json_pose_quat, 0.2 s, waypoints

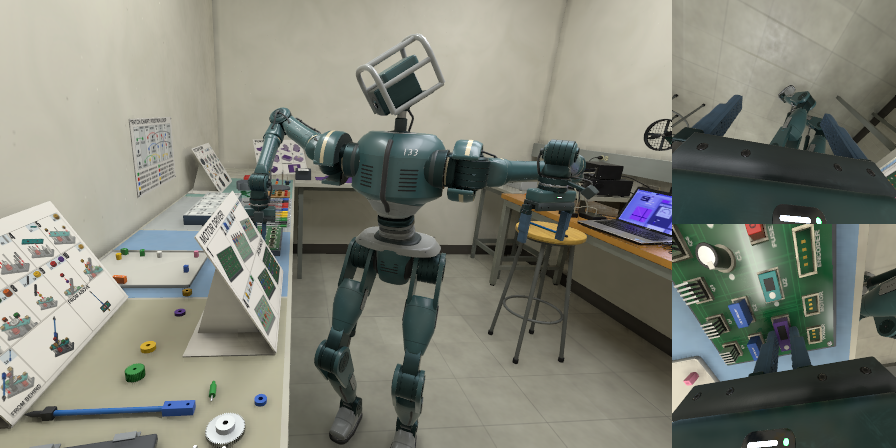R 148 -451 47, 0 0 -100, -51 86 0, 17. L 162 426 224, 0 -1 -100, 66 -75 1, 110. Base. Camera 1183 309 500, -87 -39 -29, -42 91 5
{"right": {"position": [0.148, -0.451, 0.047], "rotation": [0.002, -0.265, 0.964, -0.001], "gripper": 0.017}, "left": {"position": [0.162, 0.426, 0.224], "rotation": [0.004, 0.935, 0.354, 0.000], "gripper": 0.110}, "base": [0.000, 0.000, 0.000]}

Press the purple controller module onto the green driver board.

{"right": {"position": [0.148, -0.451, 0.042], "rotation": [0.001, -0.265, 0.964, 0.000], "gripper": 0.009}}
